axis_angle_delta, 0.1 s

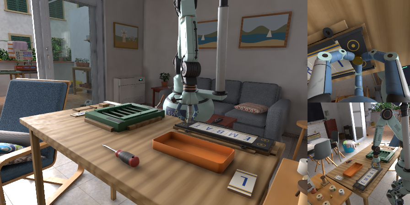R 232 186 30, 0 0 -100, -78 -63 0, 19, tips 0 -20 132, 14 7 132, -15 8 132. Base. Camera 1058 636 319, -76 -61 -21, -63 78 3

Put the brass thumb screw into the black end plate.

position: 0.0 -0.1 -0.1; rotation: 0.00 0.00 -1.00 18.3; gripper: 0.5; thumb: 0.0 0.6 -0.3; index: -0.7 -0.5 -0.5; middle: 0.8 -0.4 -0.5
base: 0.0 0.0 0.0
